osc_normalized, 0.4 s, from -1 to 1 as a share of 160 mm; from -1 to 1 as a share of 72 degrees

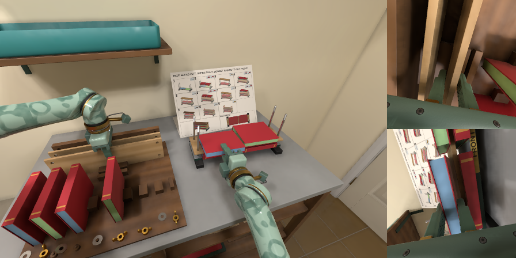R 610 56 85, 86 50 -10, -9 -5 -99, 22. L 469 442 72, -2 0 -100, -82 -57 2, 21. Base. Head 18 37. Camera 160 27 511, 76 24 -60, 31 -95 0

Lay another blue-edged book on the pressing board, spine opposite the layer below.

[0.000, 0.000, 0.000, 0.000, 0.000, 0.000, -0.03, 0.000, 0.000, 0.000, 0.000, 0.000, 0.000, 1.00, 0.000, 0.000, 0.000, 0.000, 0.000]
